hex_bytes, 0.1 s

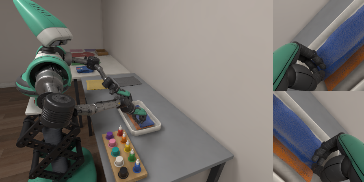R 45 572 765, 13 99 6, 81 -14 57, 1, tips 17 42 123, 23 59 125, 7 57 125, -10 43 56, -22 42 51. L -41 569 963, 15 99 5, -97 16 -18, 0, tips 18 -46 122, 25 -59 125, 5 -54 124, -10 -43 56, -22 -42 51. Base. Camera 1446, 2 43 90, 100 -5 0

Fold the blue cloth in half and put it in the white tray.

8067D682A800800800FFF80080080080080080080080080080080080080080080080882E81A80E7F6803FFF800800800800800800800800800800800800800800800800800800
